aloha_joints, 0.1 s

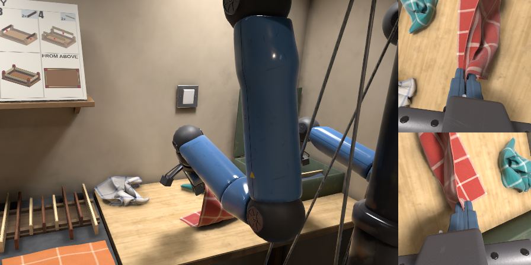R joints -14 -21 126 16 -75 -77, 386 -79 128, 41 38 -83, 91 -8 41, 2. L joints 4 -22 127 24 -80 -93, 385 146 128, 41 -38 -83, -91 -9 -41, 6. Torso joints 755. Base. Camera -424 577 549, 85 -45 -26, -45 -89 5
[0.067, -0.390, 2.214, 0.424, -1.404, -1.617, 0.06, -0.238, -0.368, 2.198, 0.285, -1.306, -1.338, 0.02, 0.755, 0.000, 0.000, 0.000]

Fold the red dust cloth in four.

[0.070, -0.444, 2.194, 0.426, -1.353, -1.644, 0.00, -0.258, -0.418, 2.178, 0.282, -1.255, -1.343, 0.00, 0.755, 0.000, 0.000, 0.000]
